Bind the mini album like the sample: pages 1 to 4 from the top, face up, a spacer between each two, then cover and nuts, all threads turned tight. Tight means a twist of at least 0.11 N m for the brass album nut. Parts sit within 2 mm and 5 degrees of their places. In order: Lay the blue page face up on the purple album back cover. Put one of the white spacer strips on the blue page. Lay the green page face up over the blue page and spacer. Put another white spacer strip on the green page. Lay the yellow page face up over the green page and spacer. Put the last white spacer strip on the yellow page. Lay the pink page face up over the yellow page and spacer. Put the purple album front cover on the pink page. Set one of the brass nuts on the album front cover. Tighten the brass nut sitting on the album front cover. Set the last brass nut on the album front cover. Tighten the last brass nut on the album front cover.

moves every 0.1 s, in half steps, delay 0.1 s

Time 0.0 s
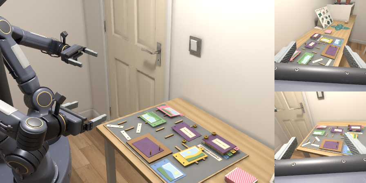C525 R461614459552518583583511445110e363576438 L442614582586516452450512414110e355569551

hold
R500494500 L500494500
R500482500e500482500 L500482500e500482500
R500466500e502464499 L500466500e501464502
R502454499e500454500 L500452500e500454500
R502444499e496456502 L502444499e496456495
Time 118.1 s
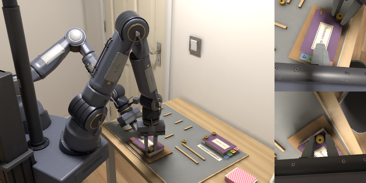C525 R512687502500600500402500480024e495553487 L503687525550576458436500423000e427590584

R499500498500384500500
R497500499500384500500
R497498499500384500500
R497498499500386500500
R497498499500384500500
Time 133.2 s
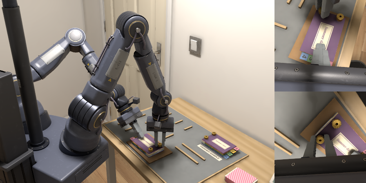C525 R522687509500600500402500522018e495555499 L503687525550576458436500423000e427590584

R500500500500618500500e484504547
R500500500500618500500
R500500500500618500500
R500500500500616500500
R500500500500616500500
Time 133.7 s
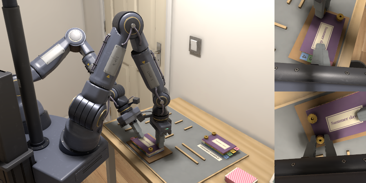C525 R522687509500600500472500596018e491556510 L503687525550576458436500423000e427590584

R500500500500616500500
R500500500500614500500
R500500500499616498500
R499500498499616498500e474526563
R499500498500616500500
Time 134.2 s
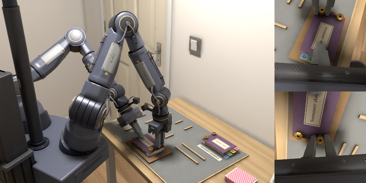C525 R522687509500600500570500572018e486560521 L503687525550576458436500423000e427590584

R499500498500616500500
R499500498498616501500
R499500498498616501500
R499500498500616500500
R499500498500616500500e481540549
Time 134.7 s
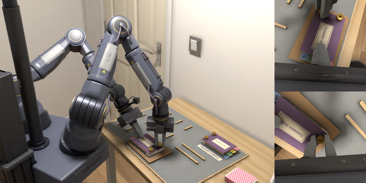C525 R522687510500600500597500474018e480568536 L503687525550576458436500423000e427590584

R497500499500614500500
R497500499498606501510
R497500499498570501506
R497500499500528500500
hold
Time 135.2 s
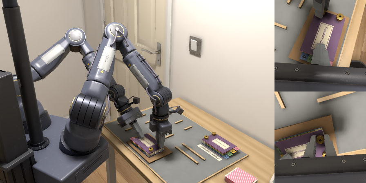C525 R522687510500600500538500408018e476576546 L503687525550576458436500423000e427590584

hold
hold
hold
hold
R499496498499452498500
R500496500499406498500e507474477
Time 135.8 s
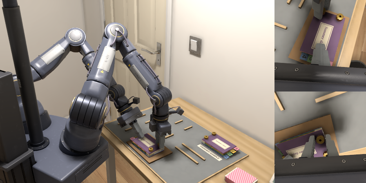C525 R522687510500600500536500407024e476576545 L503687525550576458436500423000e427590584

R498496501500384500500
R499498498500382500500
R499500498500382500500
R497500499500382500500
R498498501500382500500e518470454
